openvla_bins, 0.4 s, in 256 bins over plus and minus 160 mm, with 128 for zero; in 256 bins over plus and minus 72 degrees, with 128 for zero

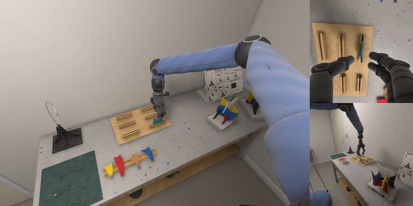R 20 66 1056, 1 72 69, 42 63 -66, 36, tips 0 -30 176, 15 29 178, -15 28 178. Base. Head -15 43. Camera 924, 0 -73 -69

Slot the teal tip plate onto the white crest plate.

127 132 130 127 128 128 61 128 128 128 128 128 128 128 128 128 128 128 128 128 128
